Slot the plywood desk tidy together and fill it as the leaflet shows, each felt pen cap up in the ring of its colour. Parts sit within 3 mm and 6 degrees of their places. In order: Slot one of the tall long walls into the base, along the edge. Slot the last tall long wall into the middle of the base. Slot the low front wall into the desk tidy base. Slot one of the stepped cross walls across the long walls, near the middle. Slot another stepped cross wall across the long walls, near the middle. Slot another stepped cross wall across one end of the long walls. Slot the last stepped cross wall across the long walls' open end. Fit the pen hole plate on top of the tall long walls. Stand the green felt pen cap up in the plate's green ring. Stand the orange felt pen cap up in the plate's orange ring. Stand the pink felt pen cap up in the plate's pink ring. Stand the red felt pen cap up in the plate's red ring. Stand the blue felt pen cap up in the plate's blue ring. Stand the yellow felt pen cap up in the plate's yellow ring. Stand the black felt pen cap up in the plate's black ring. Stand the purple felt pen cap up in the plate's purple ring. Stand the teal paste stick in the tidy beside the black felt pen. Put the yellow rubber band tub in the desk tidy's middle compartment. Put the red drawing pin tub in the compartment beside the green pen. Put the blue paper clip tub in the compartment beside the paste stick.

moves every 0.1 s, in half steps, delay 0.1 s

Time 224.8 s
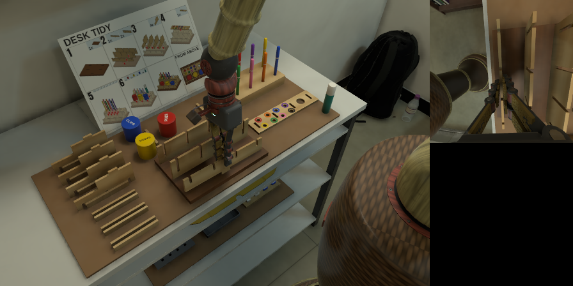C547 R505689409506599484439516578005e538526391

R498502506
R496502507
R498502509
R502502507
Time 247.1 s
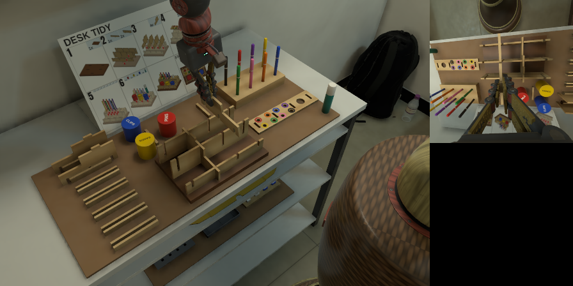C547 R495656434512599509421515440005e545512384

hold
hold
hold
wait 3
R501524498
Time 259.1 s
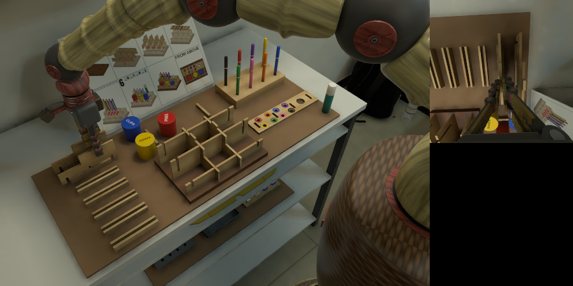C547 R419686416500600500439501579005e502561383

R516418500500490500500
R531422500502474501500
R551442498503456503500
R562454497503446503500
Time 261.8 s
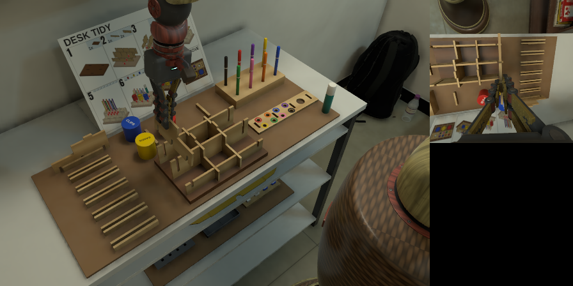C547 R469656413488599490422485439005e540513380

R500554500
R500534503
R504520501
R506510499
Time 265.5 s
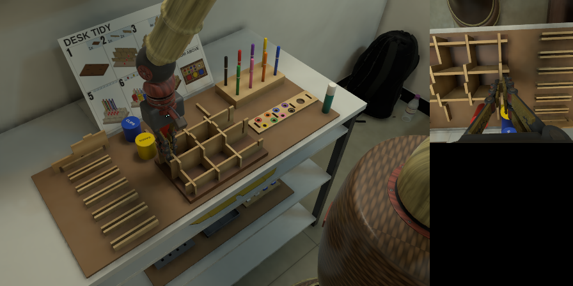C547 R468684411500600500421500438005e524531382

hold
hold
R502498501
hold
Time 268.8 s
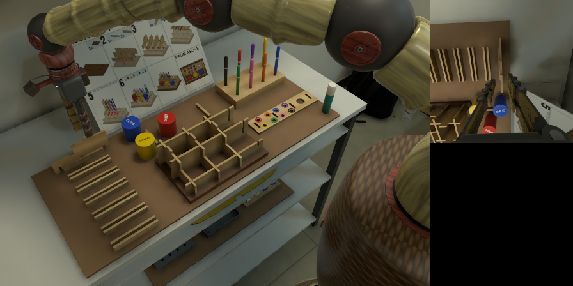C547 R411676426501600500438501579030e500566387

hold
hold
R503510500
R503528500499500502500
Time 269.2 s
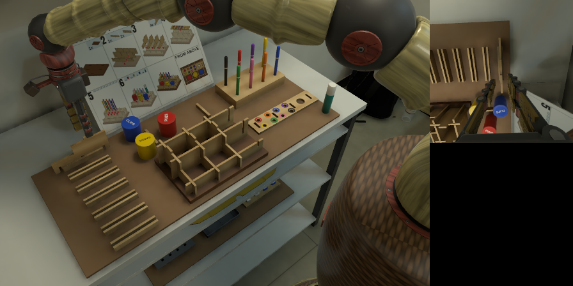C547 R411676426500600500438500579030e501565387

R504544501
R504548501
R504538501
R504522498
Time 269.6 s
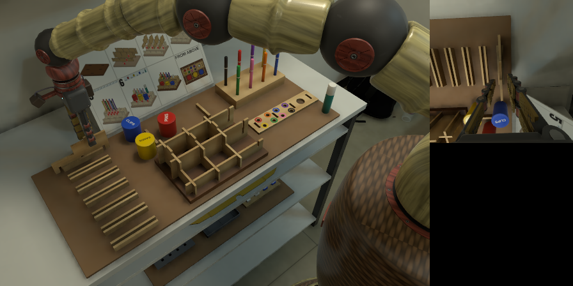C547 R411686426500600499438501579030e499572387

R503506500
hold
hold
R506496499500500500470
hold
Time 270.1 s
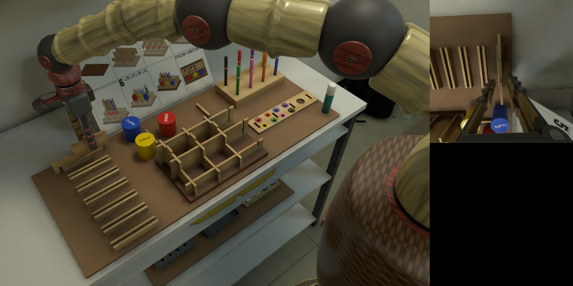C547 R411689426500600500438500579030e499574388

hold
hold
hold
hold
hold
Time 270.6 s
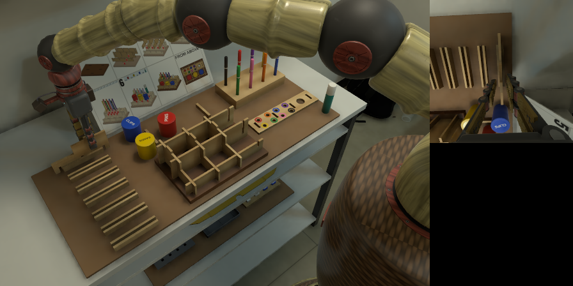C547 R411689426500600500438500579021e499574388

hold
hold
hold
hold
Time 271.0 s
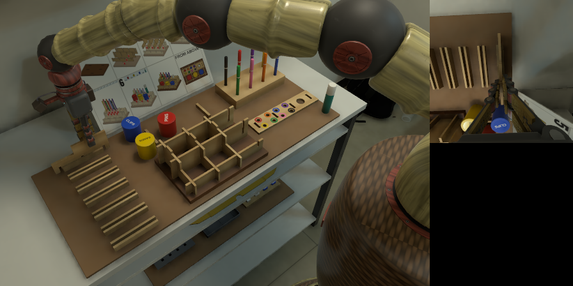C547 R411689426500600500438500579005e499574388

hold
hold
hold
R504482501
R504462501
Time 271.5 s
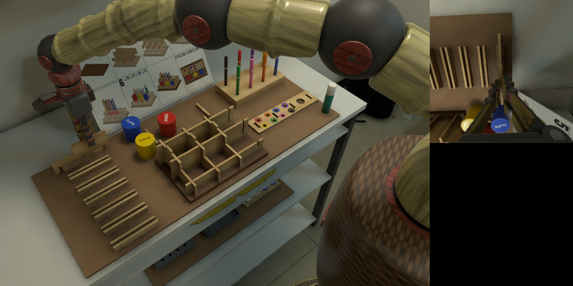C547 R411689426500600500438500579005e499574388

R507432501500498500500
R517412501500494500500
R538406508500484500500
R562414512497472497500
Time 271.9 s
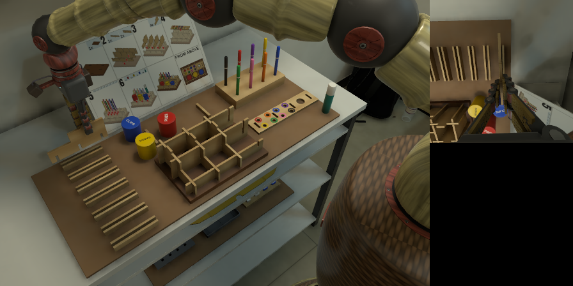C547 R413674426499600500436499577005e501564387

R584434517495464496500
R597452520497458495500
R604468521497454495500
R606474519498452493500
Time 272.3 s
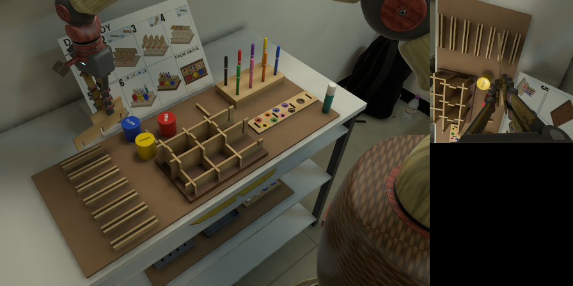C547 R431662430501600498417502556005e512544388

R607476520498450493500
R607476520498450493500
R609478522498452493500
R609482522499452492500
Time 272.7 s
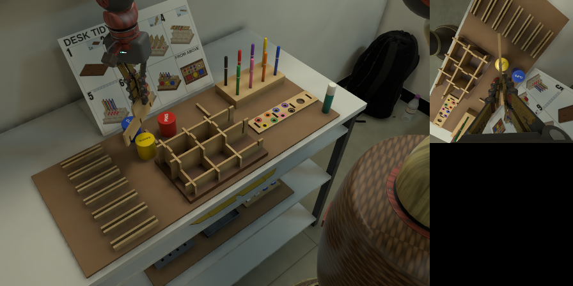C547 R453657434505600498403505522005e523530389

R609488522499450492500
R609492522501450493500
R610498520501452493500
R610498520501452493500
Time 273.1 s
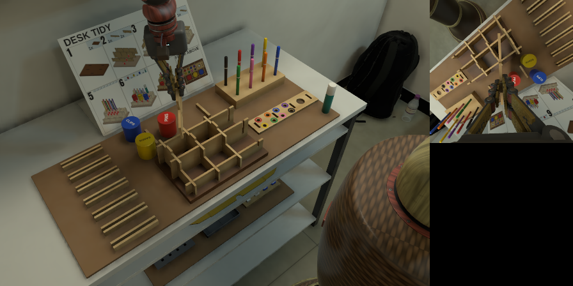C547 R476655438509600501401509486005e535520390

R610500520501450493500
R606500519502450494500
R595500516502456494500
R581500515502464494500
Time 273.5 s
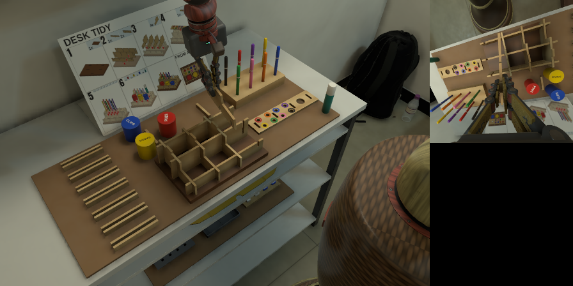C547 R499656443511599505413512453005e546513389

R556502510502476494500
R533500507503484497500
R516500503
hold
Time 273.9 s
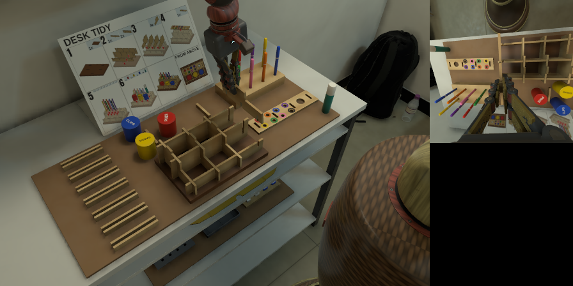C547 R510656445512599509422515439005e552510389

hold
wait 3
R501496496
hold
hold
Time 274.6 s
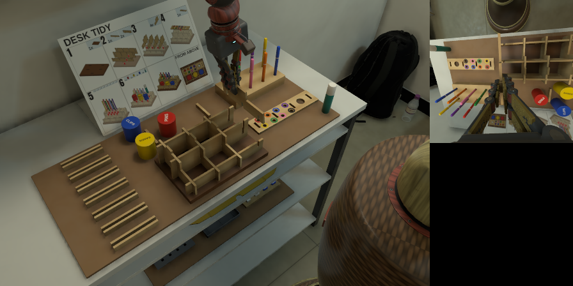C547 R510656445513599509422515439005e552510389

hold
Re487502510
hold
hold
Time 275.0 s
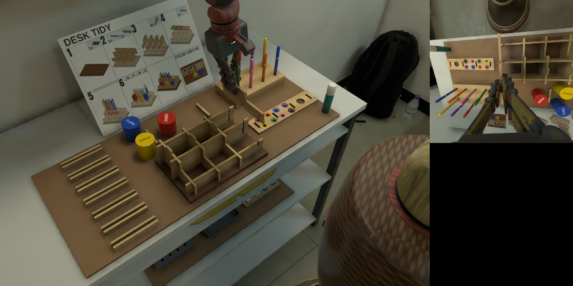C547 R510656444513599509422515439005e552510389

hold
hold
R500524500
R499550502498500499500
R500552500
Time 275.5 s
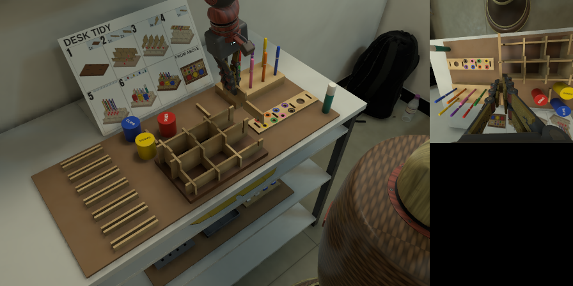C547 R510658444513599509422515439005e551511390

R500534500
R503520497
R504512495
R501504496
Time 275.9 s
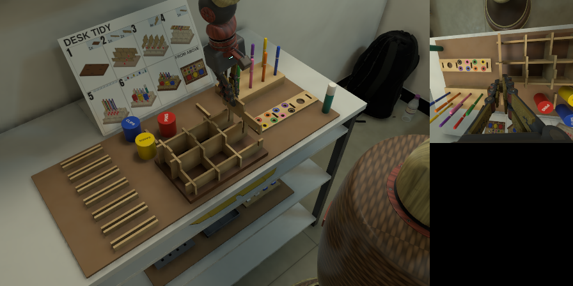C547 R509667445513599508422515439005e547516394

R497504495
R495504493
R497502495
R497496497497500503500
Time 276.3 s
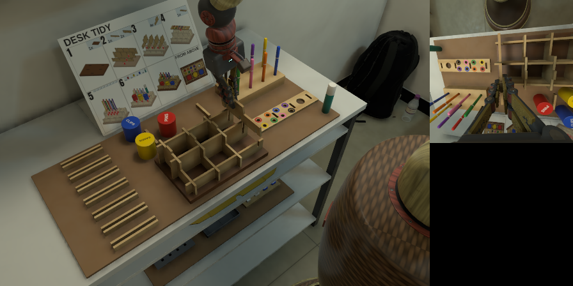C547 R509668444514599508422516439005e546517394

R498496496496500507500
R507500498493500512500
R516506500487500516500
R519512502487500516500
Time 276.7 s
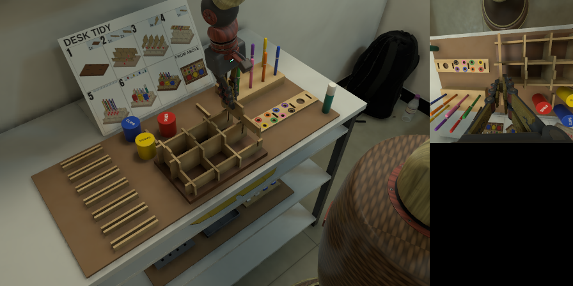C547 R509669444510599506422511439005e548517395

R517516501490500512500
R511518499495500506500
R504518498
R503518497
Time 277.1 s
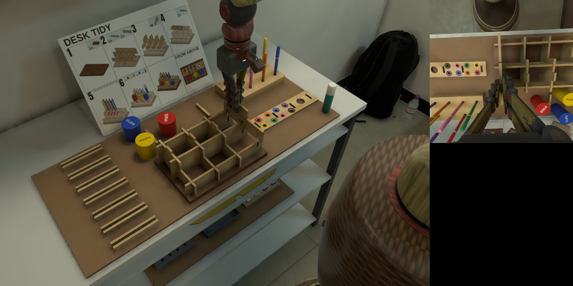C547 R512673444501600498421499438005e551518399

R503516497
hold
R503500500
hold
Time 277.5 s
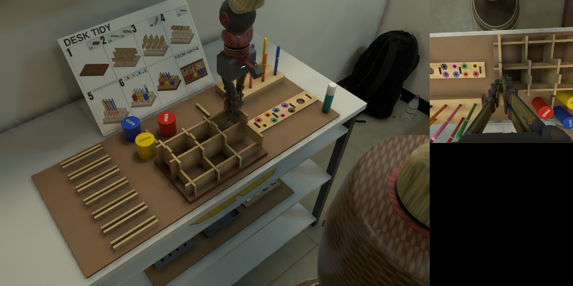C547 R512676444501600498421500438005e550520401

hold
R501508498
R501518498502500501500
R501524498
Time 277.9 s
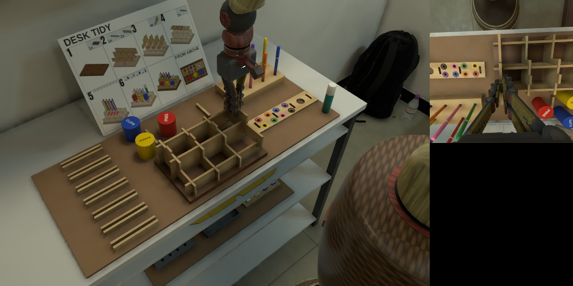C547 R512677444501600498421500438005e550521401

R501520498
R501510498
R501500498
hold
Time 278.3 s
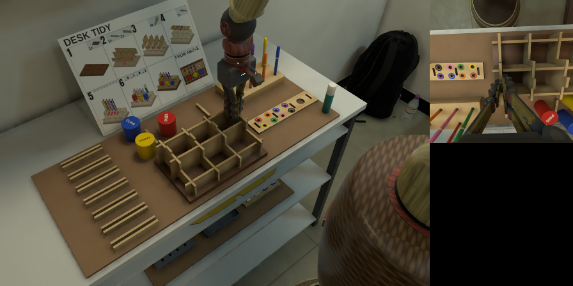C547 R512682444500600499421499438005e548524403

hold
R501504498
R500514500
R500516500
R501510498
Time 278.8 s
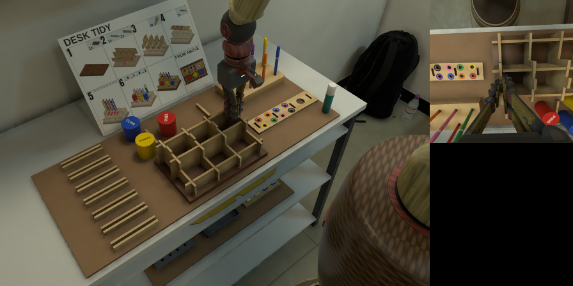C547 R512684444500600499421499438005e548525403

hold
hold
R501504498500500500524
hold
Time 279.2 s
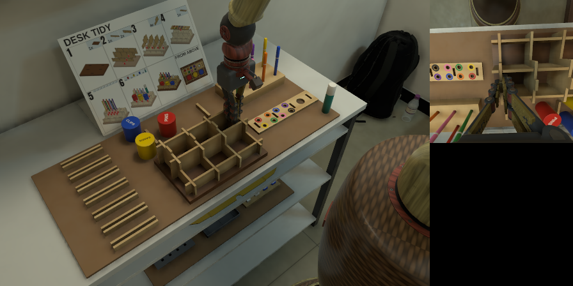C547 R511685444500600499421499438005e547526404

hold
hold
hold
R501496498
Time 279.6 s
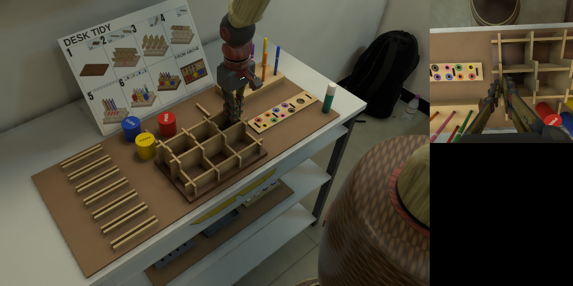C547 R511686444501600498421499438010e547527404

hold
hold
hold
hold
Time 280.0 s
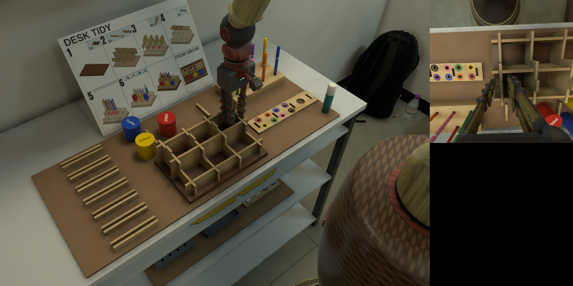C547 R512685444500600498421499438030e547526404

R501482498
R503464500
R506442502500496500500
R513434503500488500540
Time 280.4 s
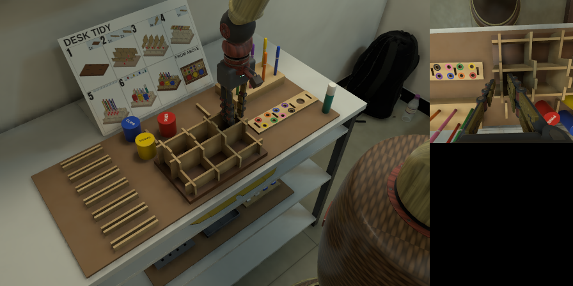C547 R511682445500600499421499438030e548524403

R523446513500476500540
R536470519500462500540
R544488528500450500540
R550496533500444500540
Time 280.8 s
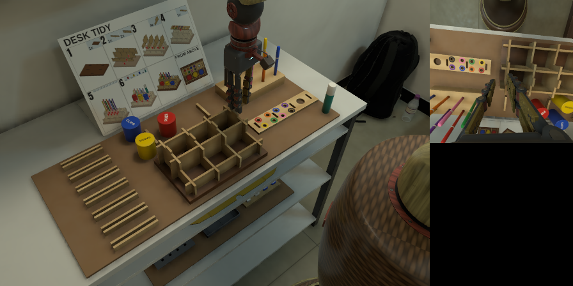C547 R516672447500600499433499425032e554517400

R553504533501442498537
R554510531503442500500
R554518529502440501500
R554528529500440500500
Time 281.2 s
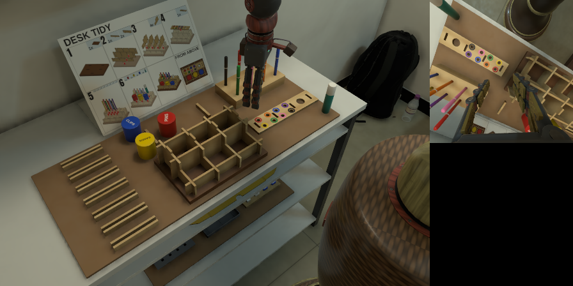C547 R527673455500600499471499404064e560518405

R554534531501442498500
R553534533503442500500
R552532532503442500500
R551532529503442500500
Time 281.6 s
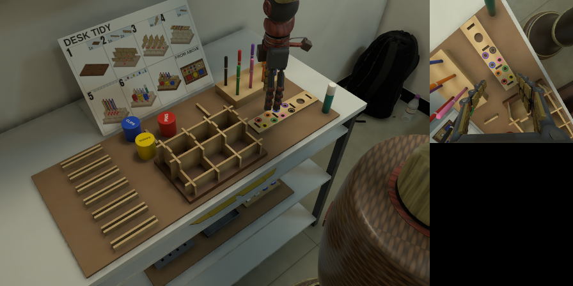C547 R539681462500600499515499401076e565523412

R547530525503448500500
R541524523503456500500
R529514516501470498500
R518508507500482500500
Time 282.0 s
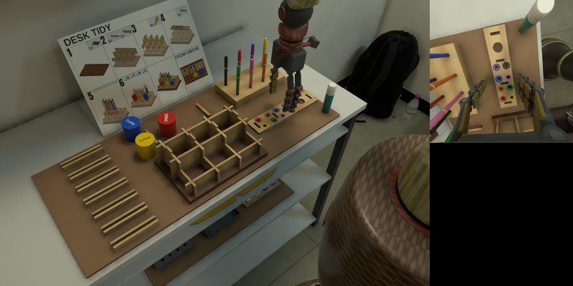C547 R549688469499600499552500414076e569528419

R507502501500492500500
hold
hold
hold
